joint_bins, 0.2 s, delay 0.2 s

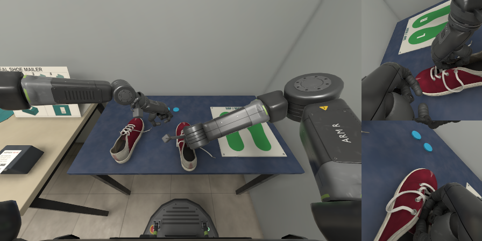R joints 98 20 -119 118 45 -72 107, 413 -36 70, -5 -4 -100, 100 7 -5, 0, tips 18 40 107, 20 52 109, 6 43 73, -10 40 66, -22 39 60. L joints 112 41 -121 107 110 -32 -8, 453 85 168, -8 -4 -100, -46 89 0, 5, tips 18 -32 106, 18 -61 108, 7 -44 74, -10 -40 66, -21 -39 60. Torso joints 274. Base. Head 0 46. Camera 100 1 601, 66 0 -76, 0 -100 0

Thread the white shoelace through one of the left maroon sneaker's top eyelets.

132 127 127 129 131 129 129 0 128 128 128 128 128 128 128 128 127 128 128 127 128 128 127 128 128 128 128 128 128 128 14 128 128 128 128 128 128 128 128 128 128 128 128 128 128 128 129 128 128 128 128 128
